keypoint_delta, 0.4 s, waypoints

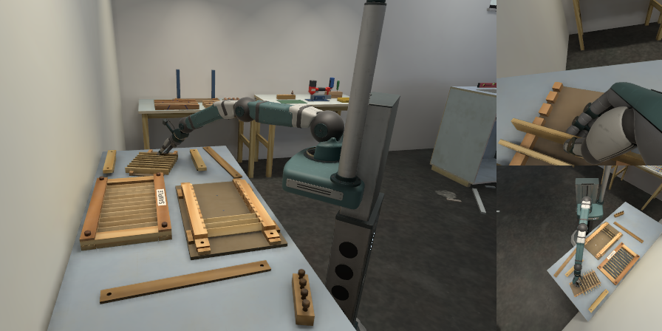R -417 587 1562, -68 69 -24, 2 34 94, 2, tips 15 38 124, 21 55 125, 4 57 125. Base. Camera 617, 2 37 93, 100 -5 0

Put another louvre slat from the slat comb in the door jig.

R506449495499502503499499495t501507498i500494498m500496499
